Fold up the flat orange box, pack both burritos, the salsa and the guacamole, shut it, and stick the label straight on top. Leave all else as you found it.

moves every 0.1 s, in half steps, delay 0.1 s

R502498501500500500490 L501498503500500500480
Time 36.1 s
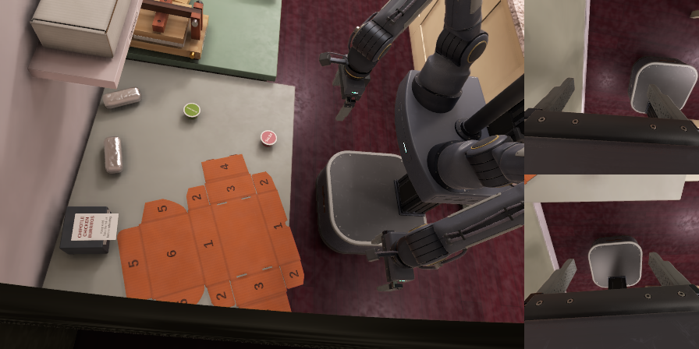C565 R587713407500600500500500600110e637623459 L613736296500600500500500600110e664621317

R486490508499498511500 L488494526501500503500
R462478516497496526500 L467486564499500506500
R445468522496494537500 L455480591500500509500
R442466523497494539500 L454480596500500509500
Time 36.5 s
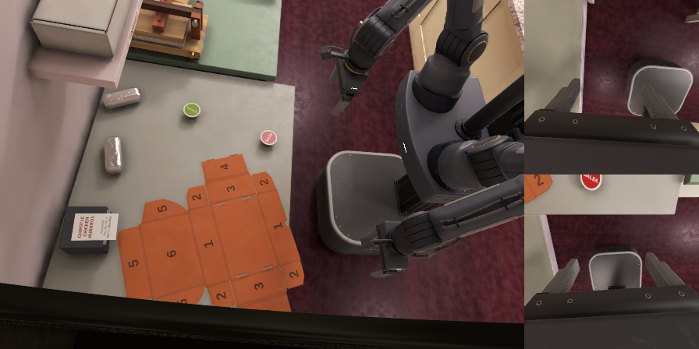C565 R581710409488599499498501600100e639621460 L608735305497600500500500600090e664621318

R443466521498496538500 L454482593500500509500
R444466519498496538500 L451482594500500512500
R443464521497494539500 L453482595501500510500
R443462521497494539500 L453482595500500509500
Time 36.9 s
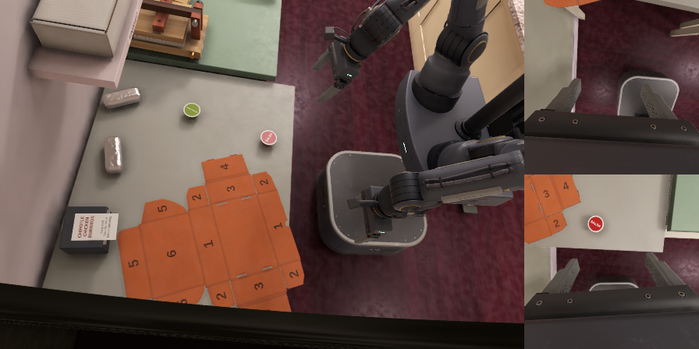C565 R567702414457590495493502600100e646617464 L597731328489599500500500600090e661619324

R443462521497494539500 L453480595500500509500
R444464519497494539500 L454482593501500510500
R446462520497494539500 L454482593501500510500
R446460520497496539500 L451482594500500509500
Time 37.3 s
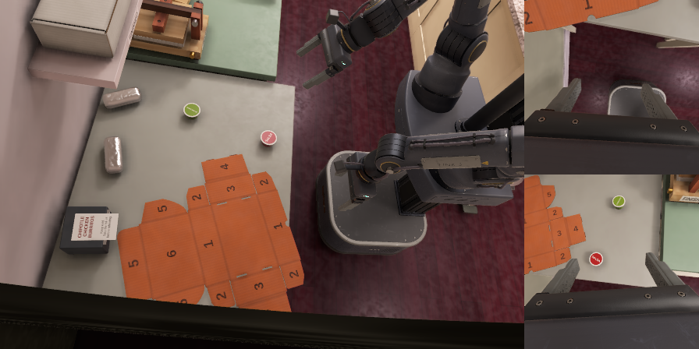C565 R554694418433574491487501599100e650616465 L586727349482598500500500600090e654619329

R462472516498496529500 L464486569501500507500
R485486506 L486492529
L500496504
L503498499
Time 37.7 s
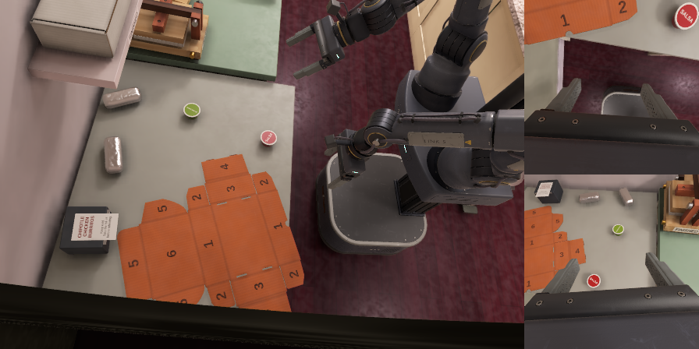C565 R548690420425565489485500599100e651615463 L581725358480598500499500600090e650620332

hold
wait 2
R504498502 L504498500
hold
hold
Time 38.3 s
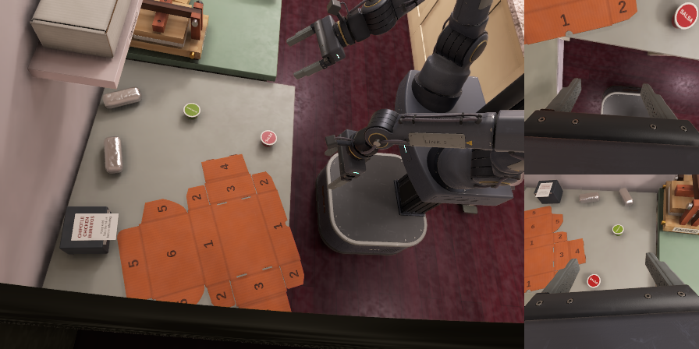C565 R549690420424565489486500599100e652615463 L581725357479598500500500600090e650620332

hold
R502500501
R502510501e497512501 L502508501e499512497
R502524501e497526501 L502524501e499528497
R502538501e498538499 L503540499e498540499
R502550501e497544496 L502550501e495544502
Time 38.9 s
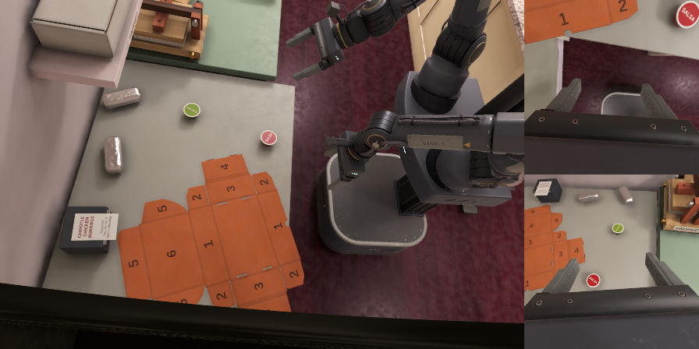C565 R548693420425565489486500599100e651618463 L581728358480598500500500600090e650622332

R504552500e496544495 L500550500499500502500e493546501
R503544499e497542496 L500544500e496542500
R503540499e498542499 L503540499e498542499
R502538501e500542500 L502538501e500542500
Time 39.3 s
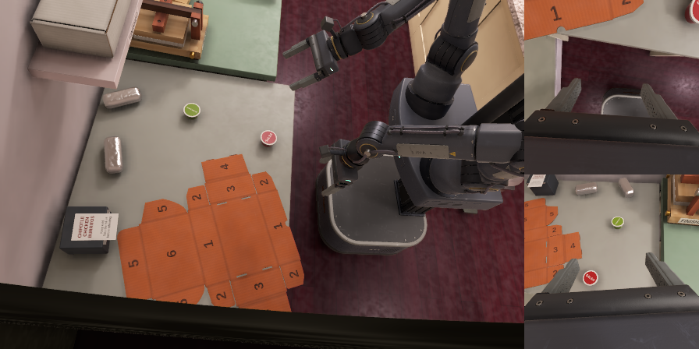C565 R549705420424565489486500599100e651629463 L581740357479598500500500600090e649634332

R502538501e500542500 L502536501e500542500
R502530501e502540505 L502530501e504540500
R502516501e502530508 L502516501e505528498
Re500512504 Le503512499
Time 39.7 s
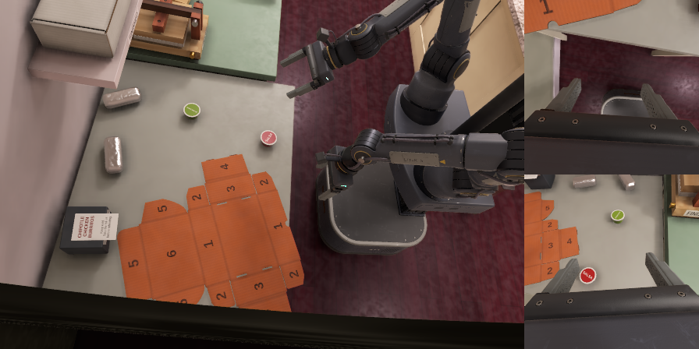C565 R549712420425565489486500599100e651636463 L581747357479598500500500600090e650641332

hold
hold
hold
hold
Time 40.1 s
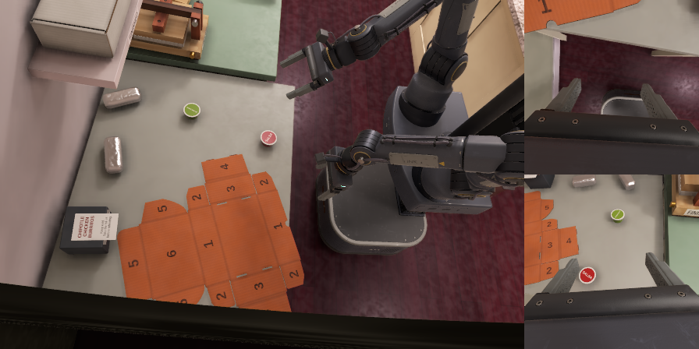C565 R548712420424565489486500599100e651638464 L581747357479598500500500600090e650642332

B503502503
B512508511
B523516521
R497502496 B533524531
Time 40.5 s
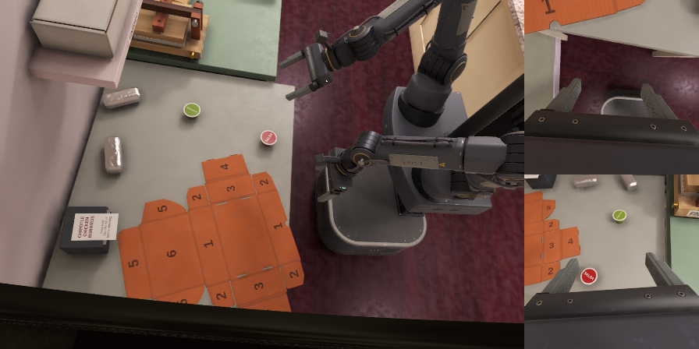C565 R546712415425564487483501599100e645638459 L579747353479598499497500600090e648642327

B541529538
B547533543
B549535546
B549536546
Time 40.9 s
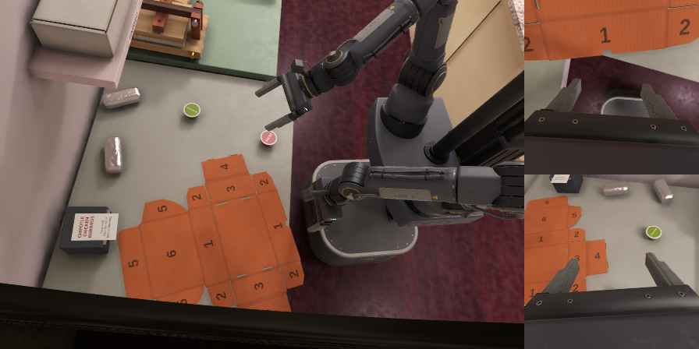C565 R529713388426565480473500596100e626638443 L569747329479598497487500599090e641642312

B546534543
B542530540
B533523532
B523516522
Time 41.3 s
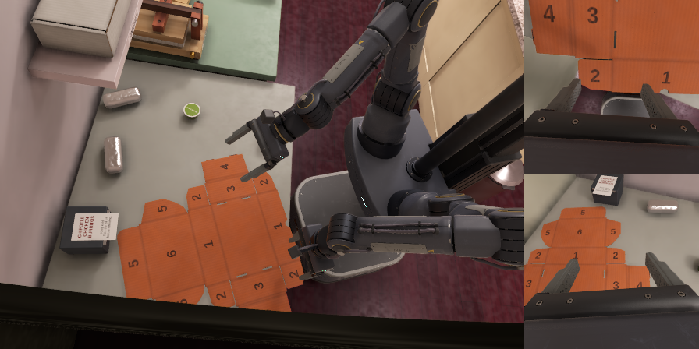C565 R512713346430565469460500592100e599637414 L561748294480598495473500596090e634642287

R503496506499500502500 B513509512
L503498504
hold
hold
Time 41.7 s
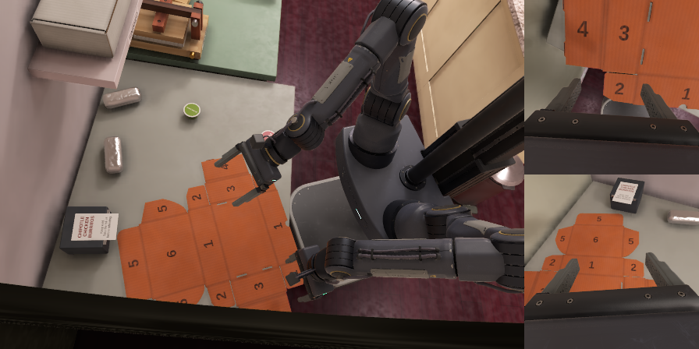C565 R510712337431564467457500590100e596637409 L560747287480598494470500595090e634642283

hold
hold
hold
hold
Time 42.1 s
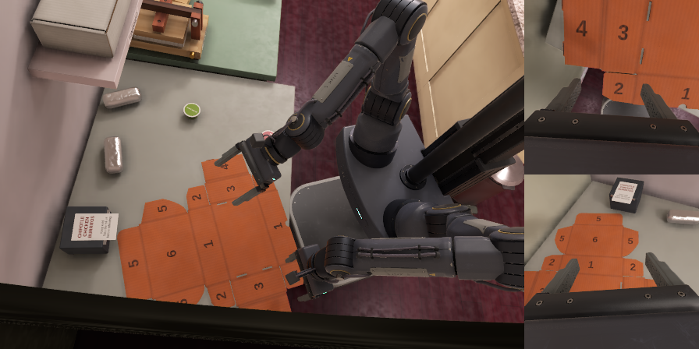C565 R510713337431564467457500590100e595637409 L560747287480598494470500595090e633642283

R519518508512482495500 L466506511501500494500
R538536514525464491500 L428512522504500489500
R543542517529456489500 L411516529505500487500
R546542516529456489500 L414514528504500489500
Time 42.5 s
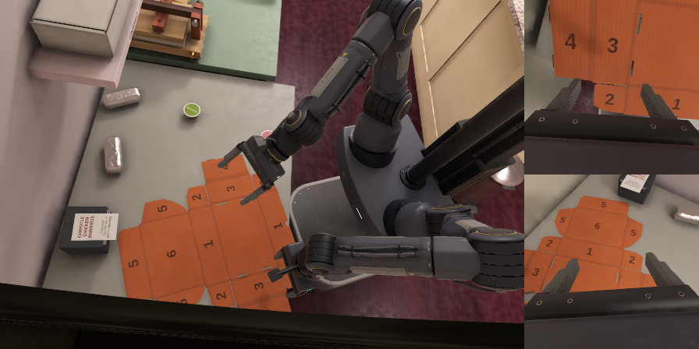C565 R515718339440571464442492581100e594638413 L549749290486599496470500595090e625646283

R548540517528456490500 L418514526502500488500
R548540517529456489500 L418514526504500489500
R545540518529456489500 L422514526504500489500
R545542518531456490500 L428516522504502489500
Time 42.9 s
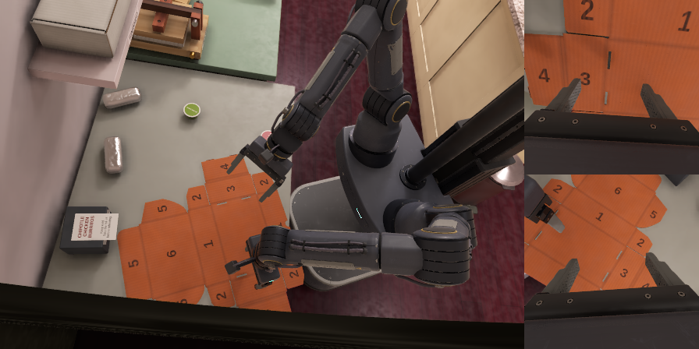C565 R526728343460585465416483552100e587642422 L529753296497600499470500595090e601660287

R546542520531456490500 L451528514
R544540520529456489500 L479534505501500498500
R546540520529456489500 L496522500
R543540521529458489500
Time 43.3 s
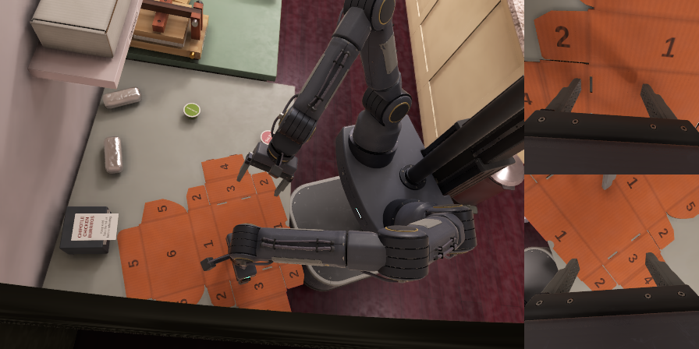C565 R534736347476593473404482521100e584644423 L522759298501600500471500596090e594668289

R543538521529458489500
R542538523531456490500
R542538523528458490500
R539536521525460491500
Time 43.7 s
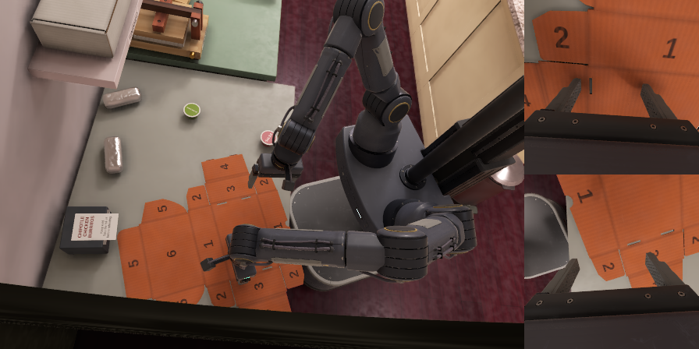C565 R544746352492599491402490482100e577648419 L522759298500600500471500596090e593668289

R526522514517474493500
hold
hold
hold
hold
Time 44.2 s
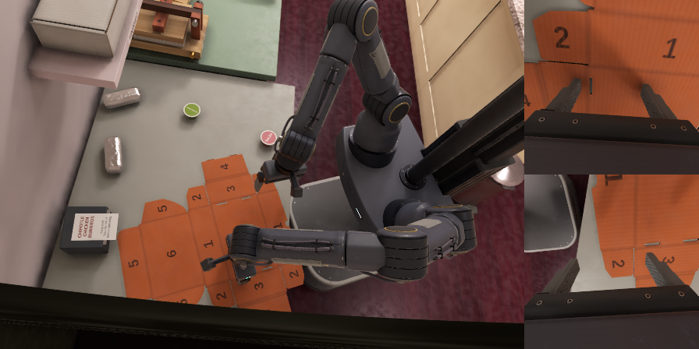C565 R547749354495600498405495470100e575649417 L522759298500600500471500596090e593668289

hold
R501498498
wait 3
R504506505500502500500 L502506501
R507512508 L502514501
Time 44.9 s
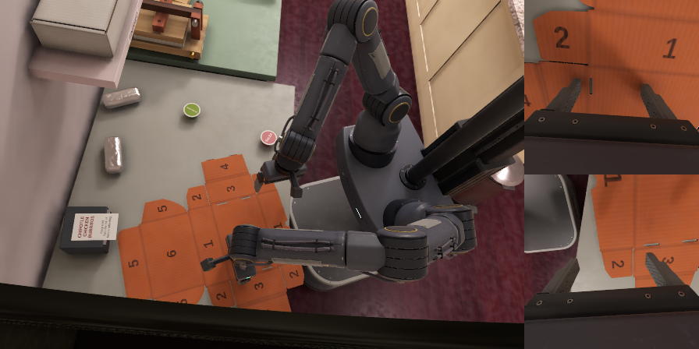C565 R547749354495600498405495471100e575649417 L522759298500600500471500596090e593668289

R508516511502504501500 L503516499
R507516513502506501500 L503510504
R508516511500504500500 L505510523500502500500
R508516511500504500500 L508510548500506500500
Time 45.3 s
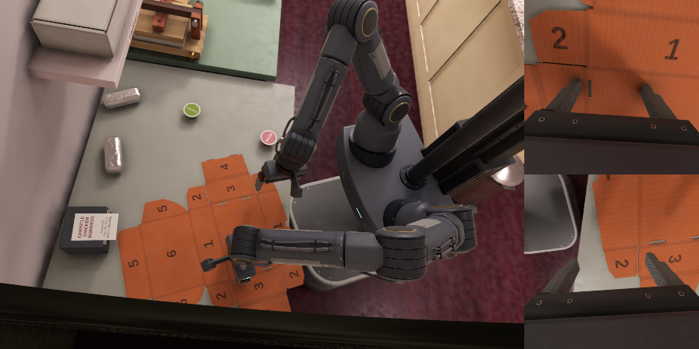C565 R549752356495600499404495474100e575649417 L522761299500600500471500596090e593668290

R508516511500504500500 L511510563500508500500
R508514511500504500500 L512510566501508498500
R507514513500504500500 L514510567501508498500
R506514510499504502500 L513508564
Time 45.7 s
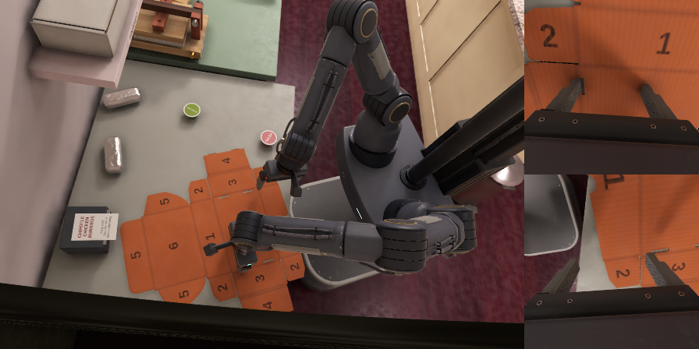C565 R550756358495600499403495476100e575650417 L523761308499600500475500597089e592667293

R505508507 L509502542500504500500
L507494520
L503492504
hold
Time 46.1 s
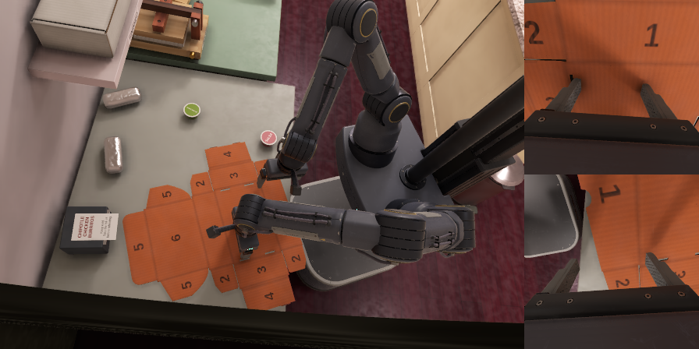C565 R550758360494600499403494478100e575650417 L525761316500600500478500597090e592666297

hold
L502498501
R500500496 L502498496
R487500477501492498500 L499496472500492500500
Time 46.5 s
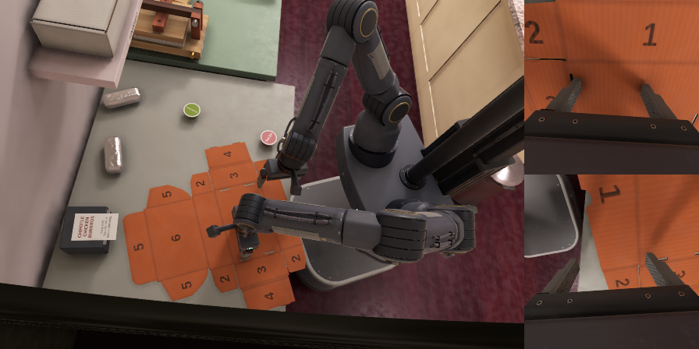C565 R550758360494600499403494478100e575650417 L525760317500600500478500597090e592666297

R475500461501486498500 L498496449500486500500
R483500473500490500500 L499496461500490500500
R496498491 L501496485500496500500
hold
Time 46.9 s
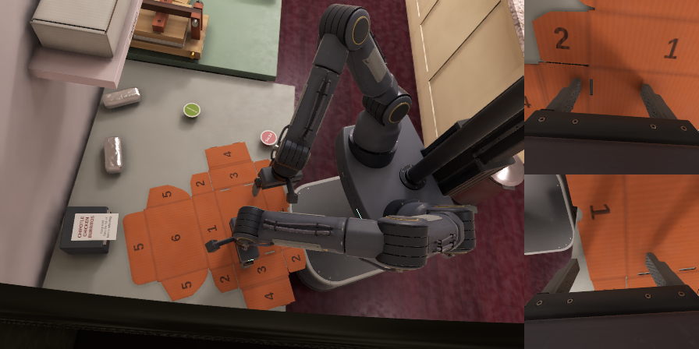C565 R547758354495600499404495471100e571652414 L524760309500600500471500596090e593666294

hold
L502504501
L502518501
L502532501
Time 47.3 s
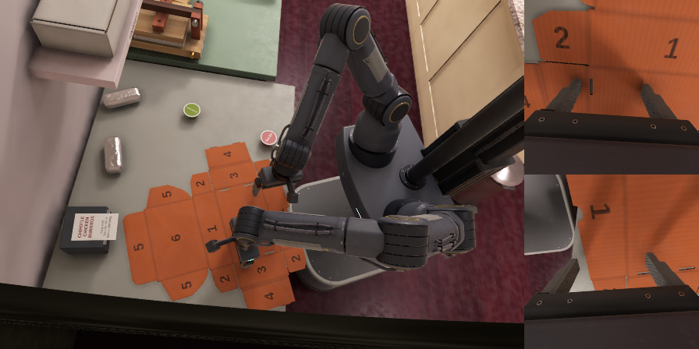C565 R547758354495600499404495471100e571652414 L524761309500600500471500596090e593666294

L500530500
L501536498
L501538498
R498500499 L501540498
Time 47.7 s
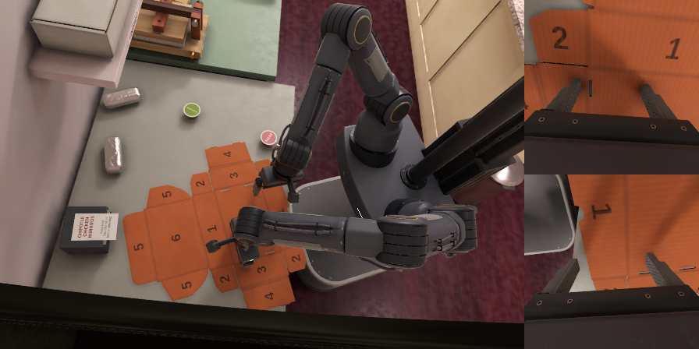C565 R547758354495600499404495471100e571652414 L524761309499600500471500596090e592667294

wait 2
R496516498 L503542499
R494528499500498500500
R488522498
R481508497
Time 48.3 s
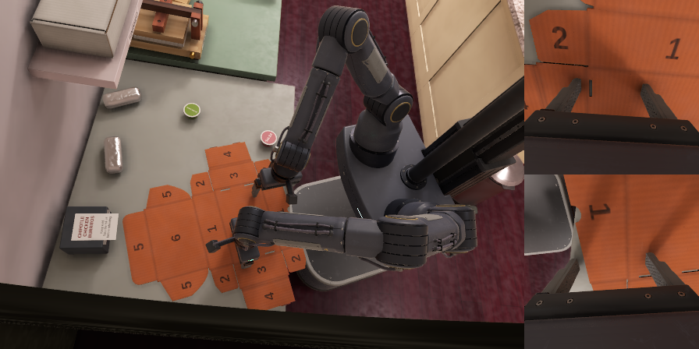C565 R546761354495600499405495470100e569654412 L524761309499600500471500596090e592667294

R476506494
R474504493
R482500495
R486492497
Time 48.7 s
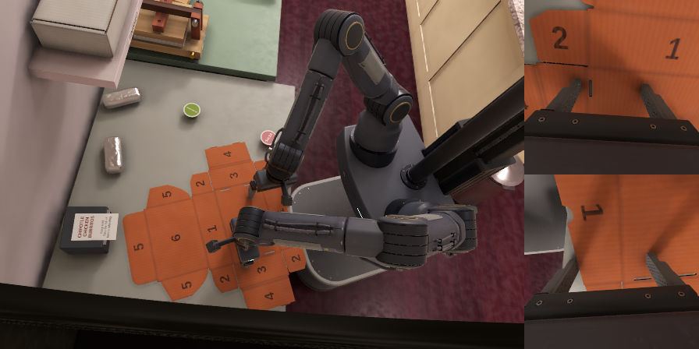C565 R544761353498600499405497470102e567656412 L524761309499600500471500596090e592667294

R487482495
R488470493
R486462492
R486462492
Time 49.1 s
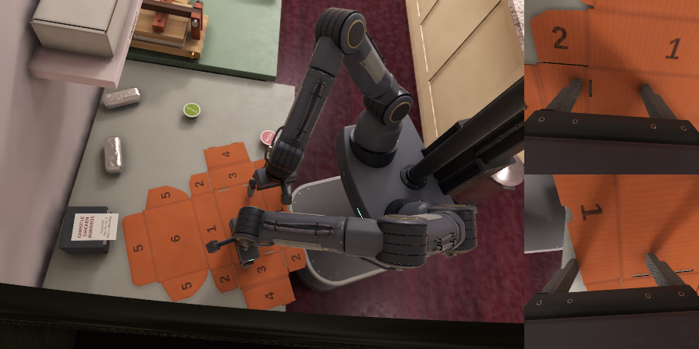C565 R543758353496600500405496470102e569654413 L524761309499600500470500595090e592667294

R502474496495502509500e516486516
R518494501493502512500e522480514
R522526505494500515500e517486498
R514546503496500516500
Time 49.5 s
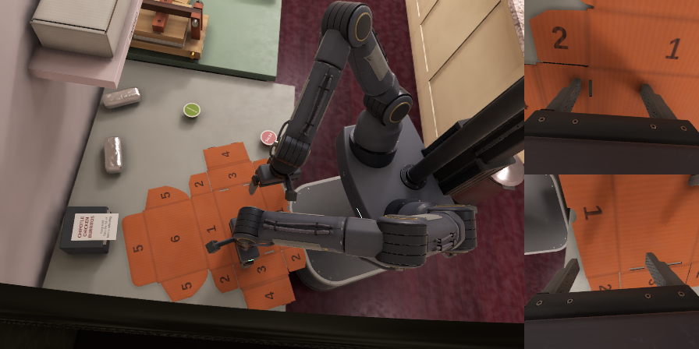C565 R544754353491600497405491471100e572651415 L524761309499600500470500595090e592667294

R502532501497500510500 L503542499
R492510498
R484506496
R478502495498500504500
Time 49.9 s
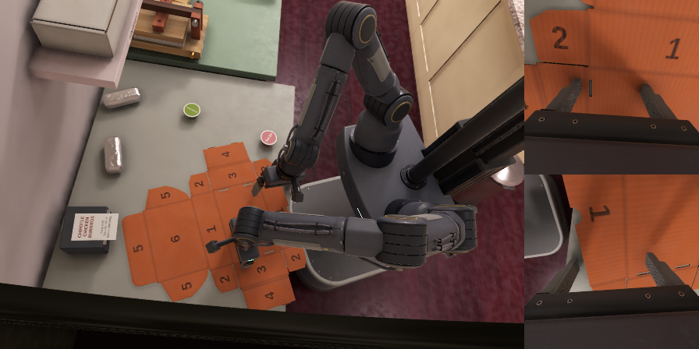C565 R546759354485599495406484471101e572651413 L524761309499600500470500595090e592667294

R481492494495500513500
R485478494495500522500
R485470494495500518500
R481464494
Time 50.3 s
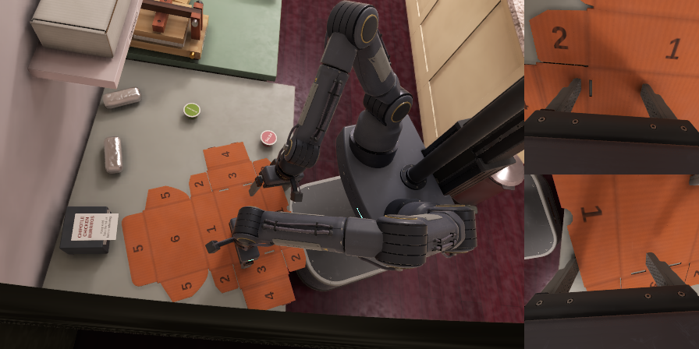C565 R544757353476597493408475471102e576648413 L524761309499600500470500595090e592667294

R474460490
R466454488 L504544500
R457456483
R449462481
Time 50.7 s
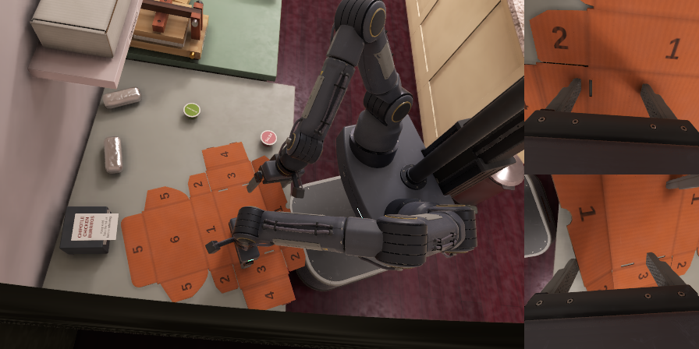C565 R540749352476597493408475471102e578647416 L524761309499600500469500595090e592667294

R441474479
R435490478498502504500
R432506479500502496500
R435520481503502486500
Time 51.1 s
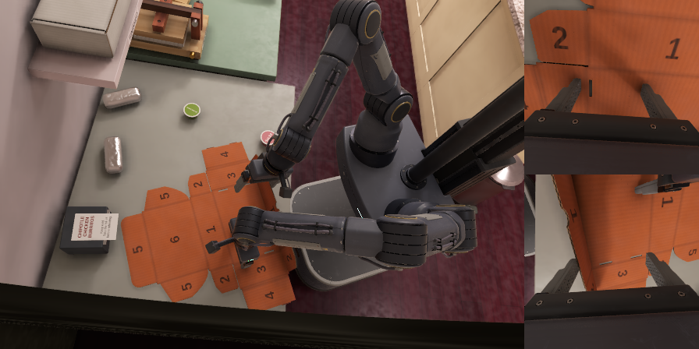C565 R528744348476597493408475471101e572652413 L524761309499600500469500595090e592667294

R441536483505500482500
R453546486505500482500
R466550491507500483500
R478546495505500487500
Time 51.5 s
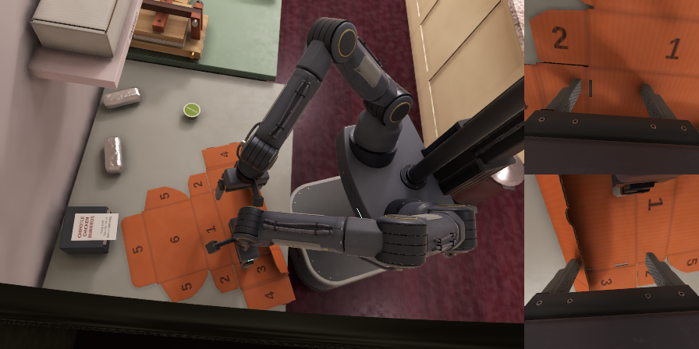C565 R518749345488599496405488471100e563661408 L524761309499600500469500595090e592667294

R483544498501500494500
R485544499
R487542500
hold
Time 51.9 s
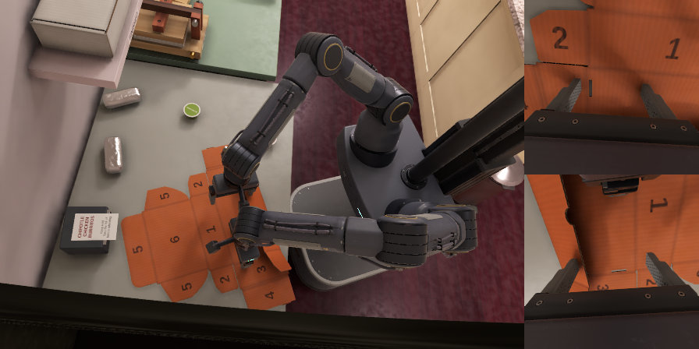C565 R516753344499600499405498470101e559667405 L524761309499600500469500595090e592667294

hold
hold
hold
hold
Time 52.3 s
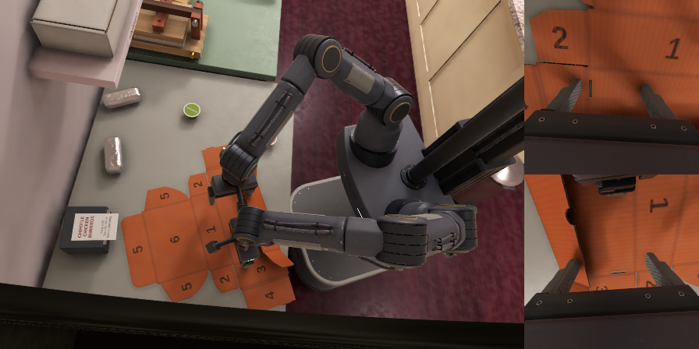C565 R516754344499600499405499470100e558668404 L524761309499600500469500595090e592667294

hold
hold
hold
hold
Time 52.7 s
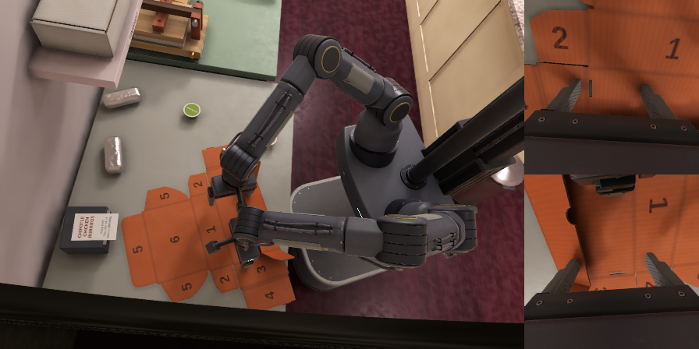C565 R515755344498600499405498470100e558668404 L524761309499600500469500595090e592667294

R496530503
R499536502
R501534503
R503526504
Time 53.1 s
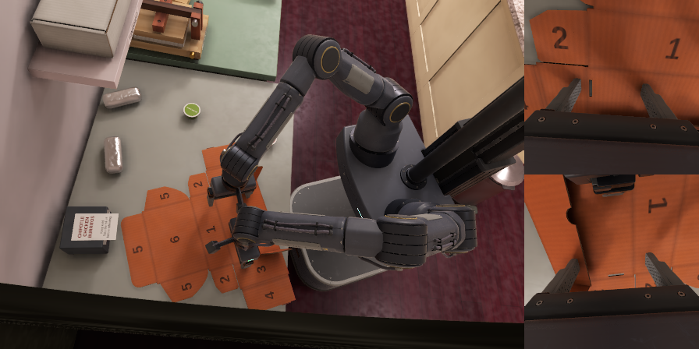C565 R515756344497600498405496470099e558668404 L524761309499600500469500595090e592667294

R511490506
R526450512500506504460
R548434521501524503460
R565438531500546500460e550438539
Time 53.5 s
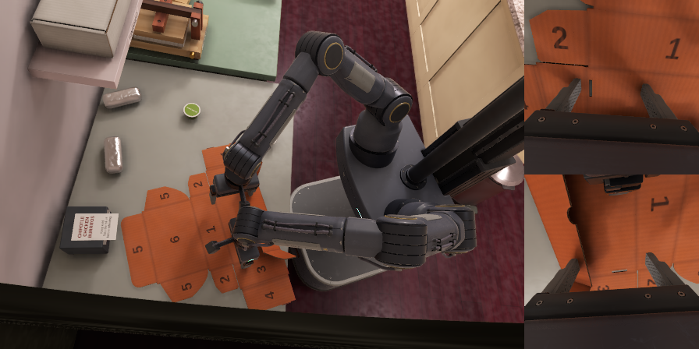C565 R519750346496600499403496474100e563661407 L524761309499600500469500595090e592667294

R579454539500564496500
R585464544499574493460
R574478545499574493460
R560488544498576495460
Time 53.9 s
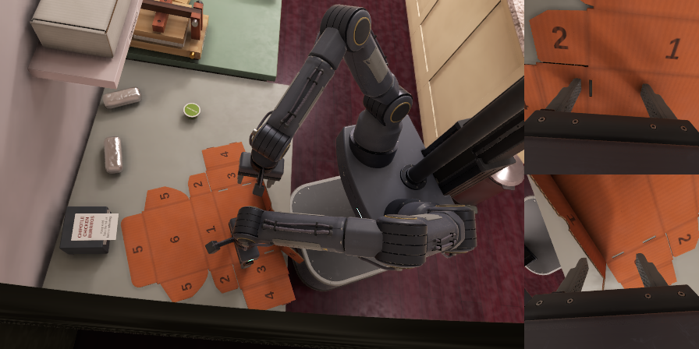C565 R534741353498600500401498515065e573651414 L524761309499600500469500595090e592667294

R547498544499578497460
R534504542501576498460
R530508541501578498460
R527510542501576498467
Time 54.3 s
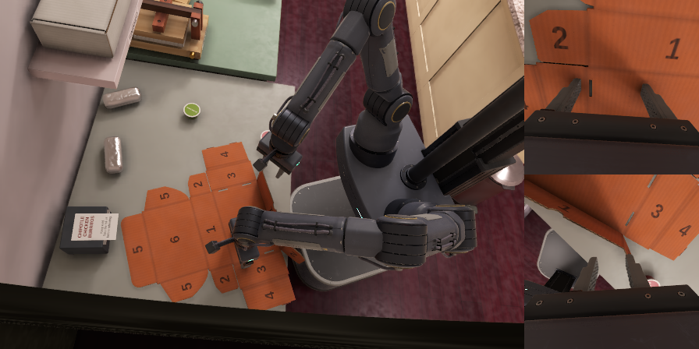C565 R545740364499600500430499572026e585643420 L524761309499600500469500595090e592667294

R525522537499566497500
R519538528500554500500
R508568514500532500500
R496588503
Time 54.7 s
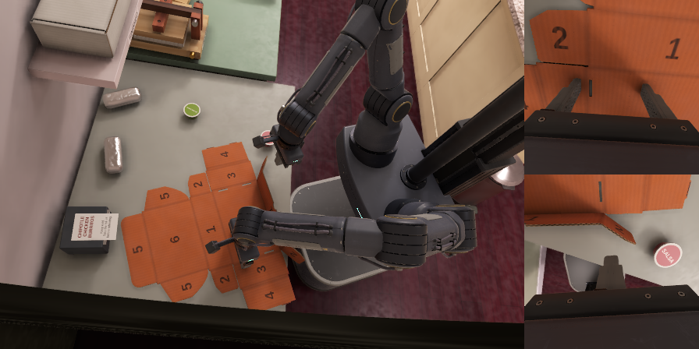C565 R550746371499600500469500595000e587642420 L524761309499600500469500595090e592667294

R468570512
R443536526
R423512520
R415504501
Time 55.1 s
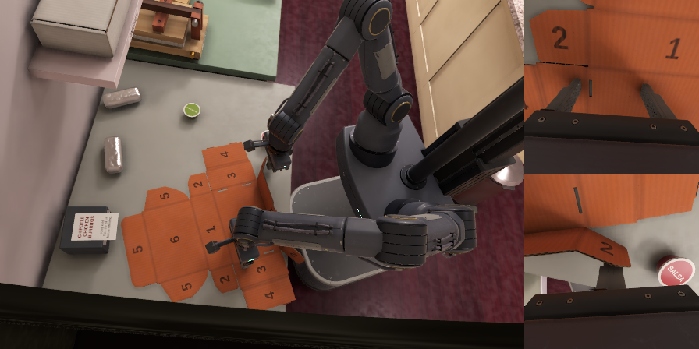C565 R542759375500600500471500596000e578648418 L524761309499600500469500595090e592667294

R417500473498500499500
R430500448494500499500
R454500425489500499500
R482500413484500496500
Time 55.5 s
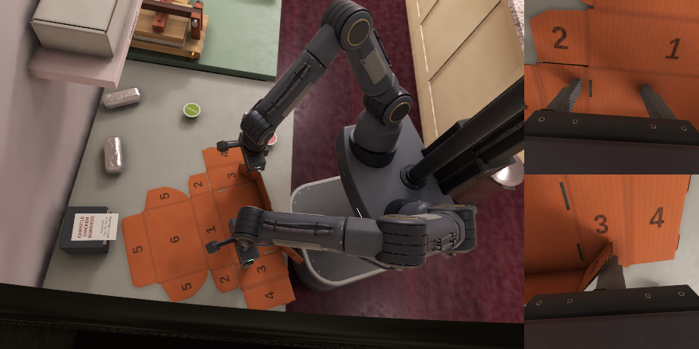C565 R525759367501600497471504596000e569655413 L524761309499600500469500595090e592667294

R515500415482500495500
R544500424482500495500e497504494
R571502445484500496500
R581502469486500497500
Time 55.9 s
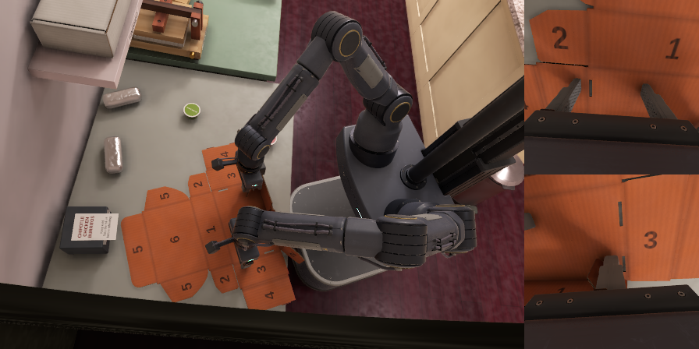C565 R531759350505599484471517594000e568656410 L524761309499600500469500595090e592667294

R553500486
hold
R515506501
hold
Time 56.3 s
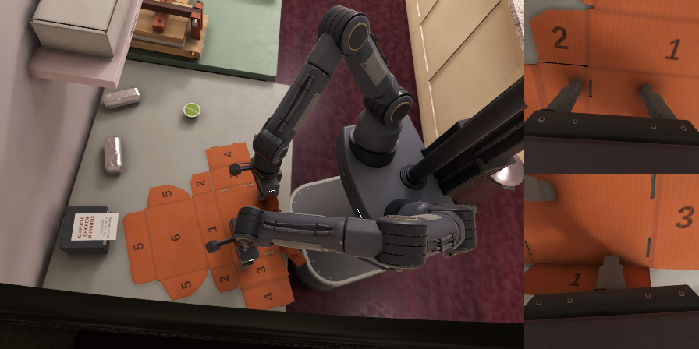C565 R538758347504598479471522593000e570654412 L524761309500600500471500596090e592667294

R508506498500498496500
R485498478494500503500
R461482458489502512500
R454446472492502511500
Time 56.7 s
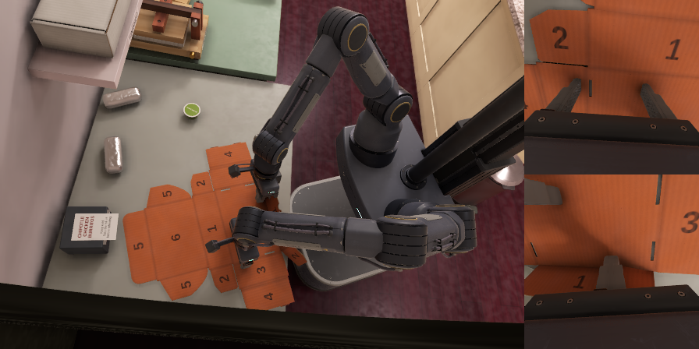C565 R535756343499597474471524592000e570654410 L524761309499600500471500596090e592667294

R464422499495500504500
R466428525
R456448542 L504538500
R449478559 L506506501
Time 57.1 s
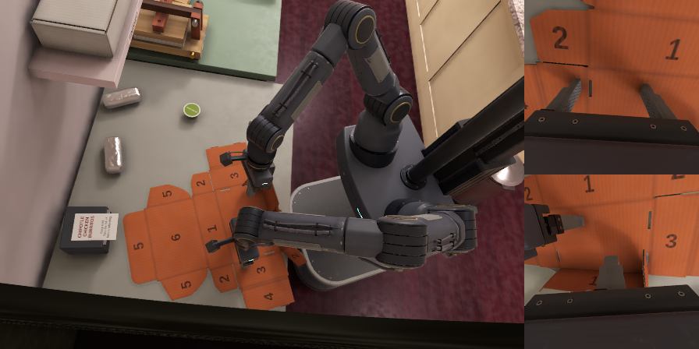C565 R528743345497596472470526592000e573651414 L524761309499600500471500596090e592667294

R441502570503500499534 L508474498501500498460
R439520565505500498500 L503464474502500501460
R437528548508500498500 L493472446505498503460
R428544531513500498500 L487492424510498503500
